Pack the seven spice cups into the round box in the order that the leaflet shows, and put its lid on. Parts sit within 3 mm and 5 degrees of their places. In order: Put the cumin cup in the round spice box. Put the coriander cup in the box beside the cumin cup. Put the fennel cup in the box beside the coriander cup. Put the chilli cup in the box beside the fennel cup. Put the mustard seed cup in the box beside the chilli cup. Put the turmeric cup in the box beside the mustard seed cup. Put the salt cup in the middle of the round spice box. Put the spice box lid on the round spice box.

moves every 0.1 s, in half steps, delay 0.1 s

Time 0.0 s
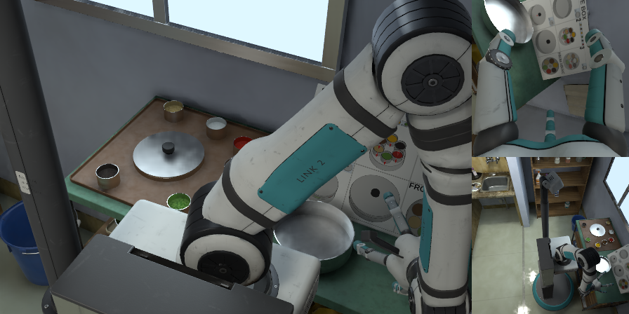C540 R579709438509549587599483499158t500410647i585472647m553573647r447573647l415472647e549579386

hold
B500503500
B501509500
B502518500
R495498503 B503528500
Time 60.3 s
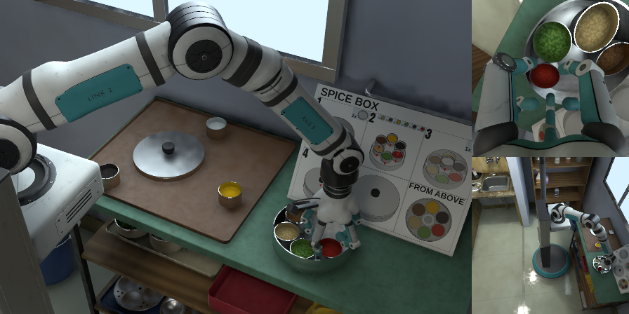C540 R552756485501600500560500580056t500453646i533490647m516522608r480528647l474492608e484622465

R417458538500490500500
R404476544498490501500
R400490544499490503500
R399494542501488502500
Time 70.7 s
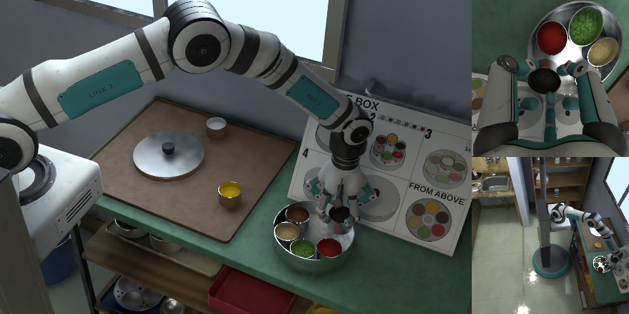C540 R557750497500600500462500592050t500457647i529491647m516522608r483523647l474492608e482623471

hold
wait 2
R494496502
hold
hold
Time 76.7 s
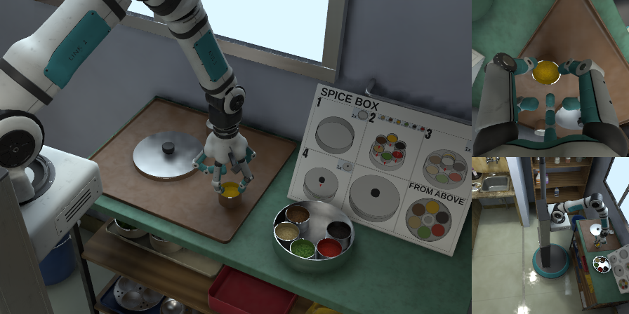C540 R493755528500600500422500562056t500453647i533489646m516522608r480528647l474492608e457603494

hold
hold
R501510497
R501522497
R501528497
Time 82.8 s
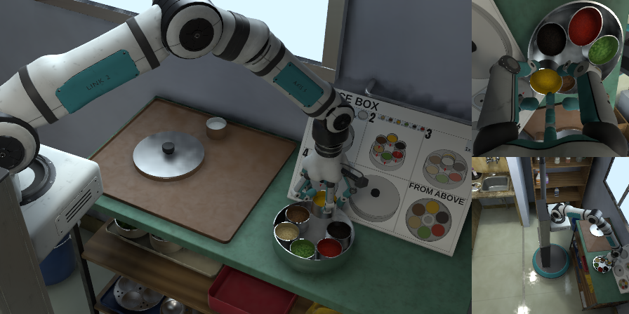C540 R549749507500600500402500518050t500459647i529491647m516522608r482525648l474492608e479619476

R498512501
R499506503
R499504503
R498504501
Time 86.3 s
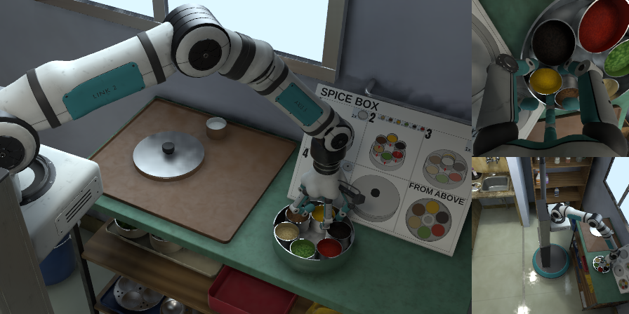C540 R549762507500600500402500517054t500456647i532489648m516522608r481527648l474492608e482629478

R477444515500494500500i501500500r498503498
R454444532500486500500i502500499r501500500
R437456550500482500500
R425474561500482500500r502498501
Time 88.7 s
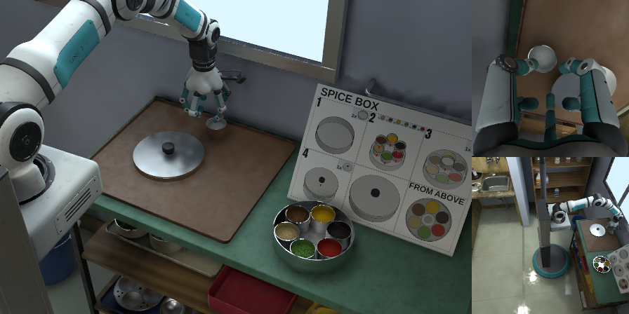C540 R476752594500600500415500447055t500456647i535489647m516522608r480528647l474492608e441627520

R505514508
hold
hold
hold
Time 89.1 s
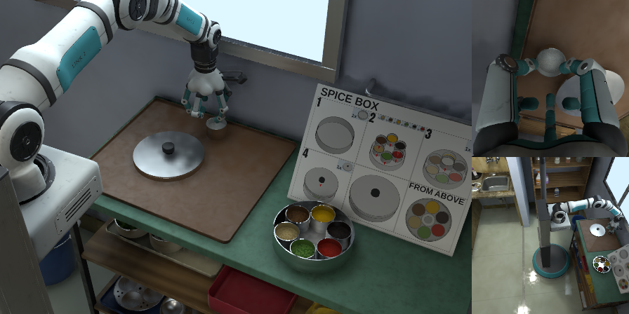C540 R477755597500600500416500445055t500456647i535489647m516522608r480528647l474492608e441633521

hold
hold
R502498496
R504498495
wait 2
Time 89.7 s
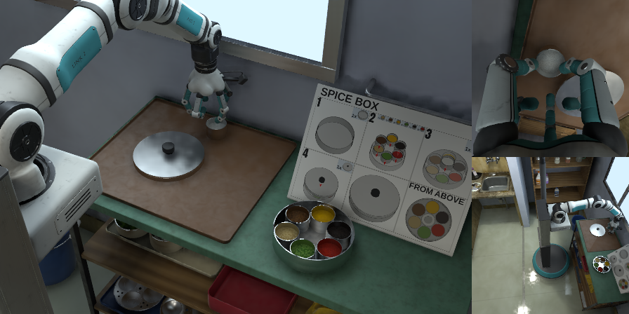C540 R478755596500600500416500445055t500456647i535489647m516522608r480528647l474492608e441632521

hold
Rt500487500i511496501r504494501
hold
Ri511496500
Ri510497499r504494501
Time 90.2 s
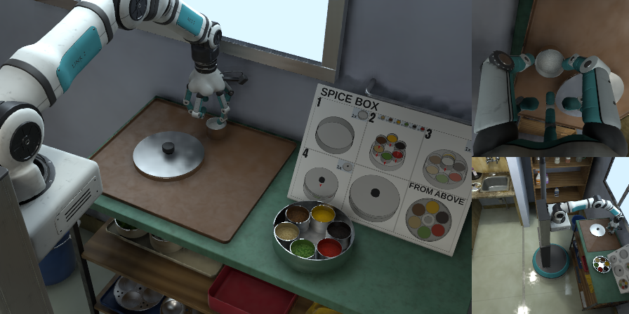C540 R478755596500600500416500445059t500445647i543486648m516522608r483524648l474492608e441632521

Ri510497499r504494500
Rr505493499
Rr505493498
hold
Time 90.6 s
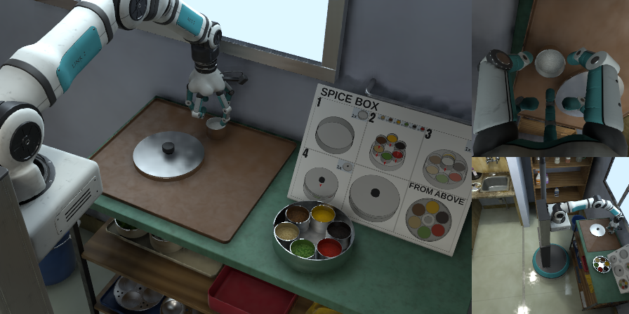C540 R478755596500600500416500445054t500443647i553483647m516522608r487517648l474492608e441632521

hold
R501510497
R501524497
R499528498
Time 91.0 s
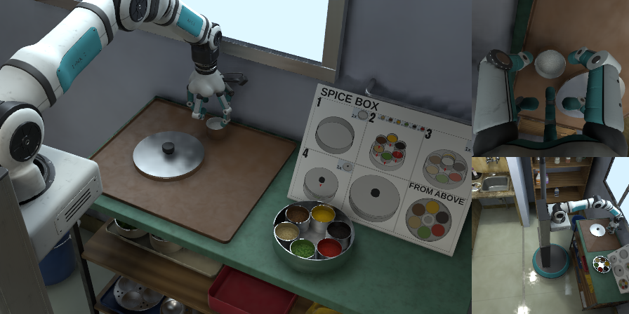C540 R478757596500600500416500445051t500443647i554483646m516522608r490513647l474492608e441633521

R499524498
R501518497
R501512497
hold
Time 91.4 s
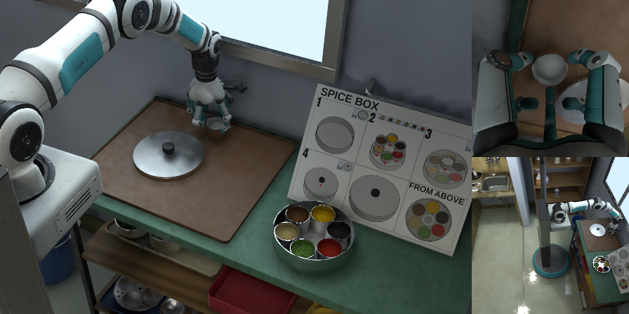C540 R478762596500600500416500445051t500443647i554483646m516522608r490513647l474492608e442638522

hold
hold
R501498497t500506500i494502500r504495499
hold
Rr504495500
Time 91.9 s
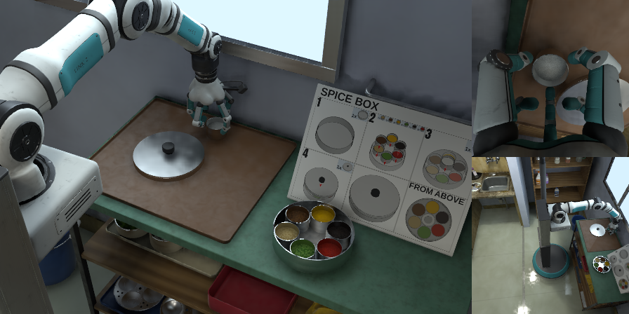C540 R478762596500600500416500445050t500444647i554483646m516522608r491513647l474492608e442638522

hold
Rt500503499r502497500
Rt500504499i498500500r503495499
Rt500505499i497500500r504494498
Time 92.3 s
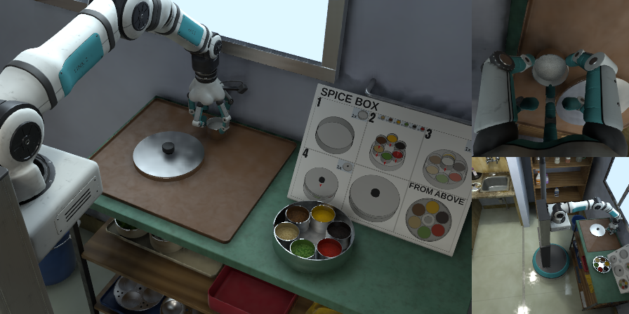C540 R478762596500600500416500445045t500448647i549484647m516522608r493510648l474492608e442638522

Ri496500500r504494497
Rt500505499i495501500r504493495
Ri494501500r502496497
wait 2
R501490497
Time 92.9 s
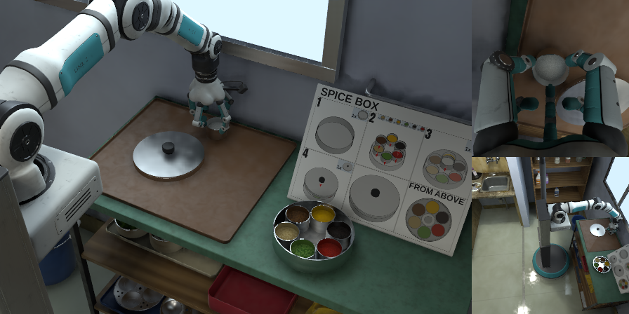C540 R478762596500600500416500445043t500449646i549484647m516522608r494509648l474492608e442639522

R501478497
R501462497
R501452497
R499450498
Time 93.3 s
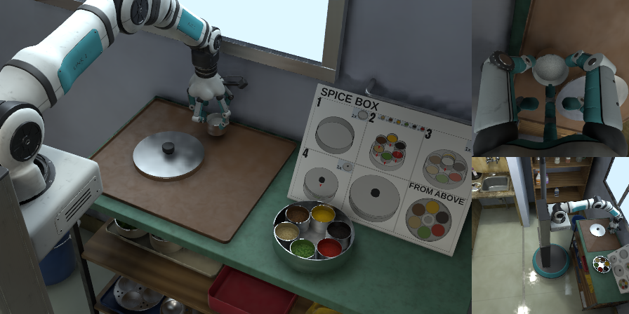C540 R478757596500600500416500445043t500449646i549485647m516522608r493509648l474492608e441635522

R499456498
R501472497
hold
hold
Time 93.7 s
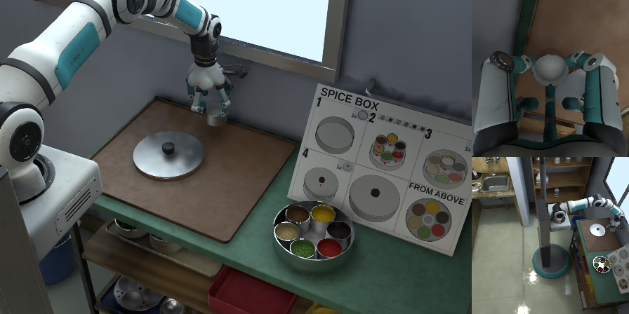C540 R478750596500600500416500445043t500449646i549485647m516522608r493509648l474492608e441629520

hold
R506490480500508500500
R512484456500518500500
R523484433500526500500
R531488415500532500500
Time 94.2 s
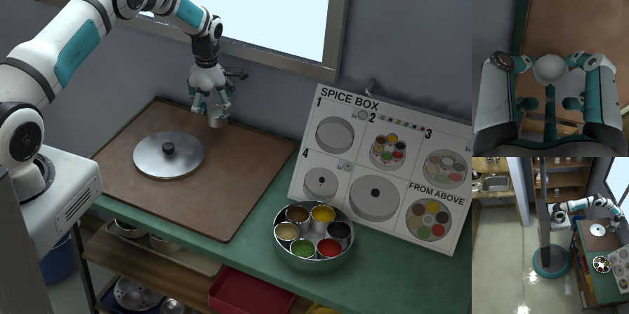C540 R479748592500600500413500451043t500449646i549485647m516522608r493509648l474492608e442624519

R541492409500534500500
R545496408500536500500
R548498409498536501500
R550498412498536501500
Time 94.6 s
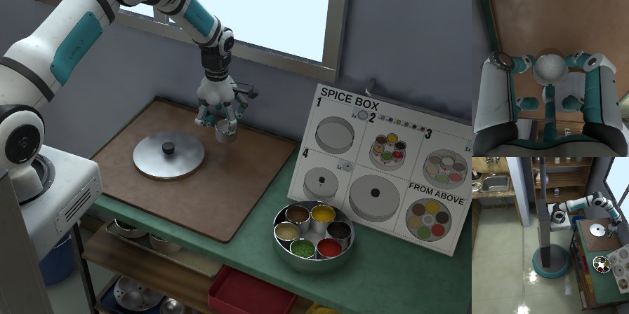C540 R487747573500600500403501475043t500449646i549485647m516522608r493509648l474492608e447614511

R554498414500536500500
R556498413500536500500
R558498417500536500500
R559498418500536500500
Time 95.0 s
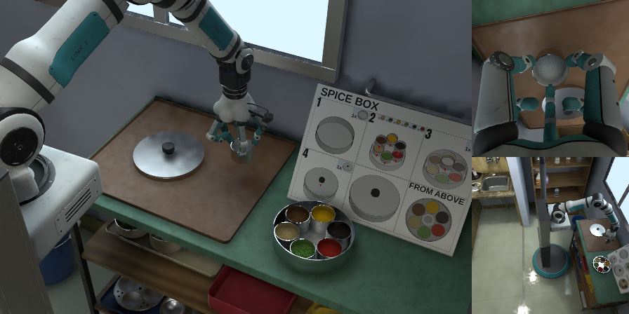C540 R499747555500600501400500502043t500449646i549485647m516522608r493509648l474492608e454609502

R559498418499536498500
R559498418497536499500
R562498419498536501500
R563498421500536500500
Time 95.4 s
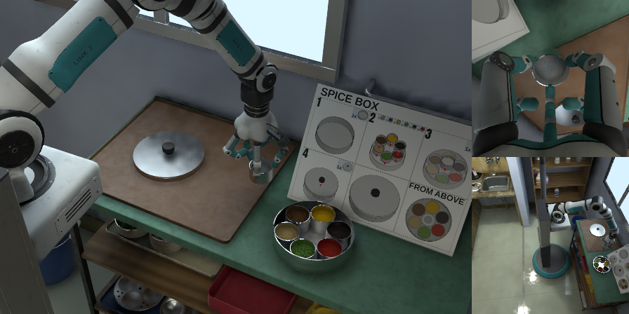C540 R512747537500600500404500529043t500449646i549485647m516522608r493509648l474492608e461607493

R564498422499536498500
R564498422499536498500
R564498422499536498500
R563498425500536500500
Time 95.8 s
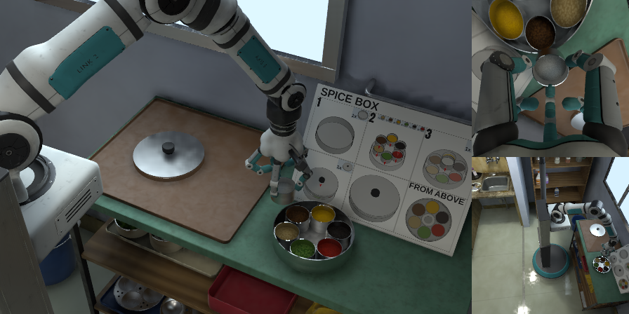C540 R527747520500600500416500555043t500449646i549485647m516522608r493509648l474492608e469608484

R561502429500534500500
R555506435499532498500
R542508451499522498500
R527508468500512500500
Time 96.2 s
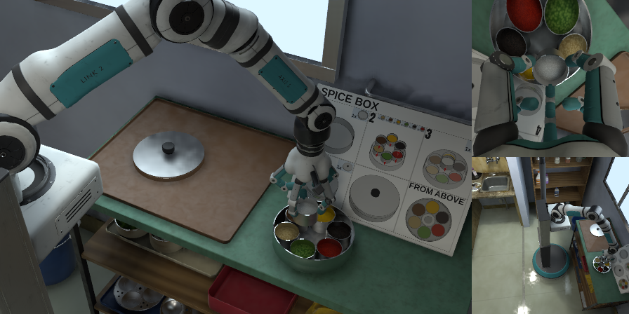C540 R541748505500600500433499574043t500449646i549485647m516522608r493509648l474492608e476612475

R512504485
R501500494499500498500
hold
hold
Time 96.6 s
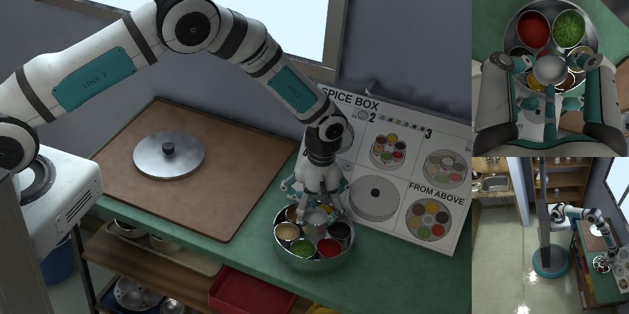C540 R545750500500600500437499578043t500449646i549485647m516522608r493509648l474492608e478615473

hold
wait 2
R496496501
hold
hold
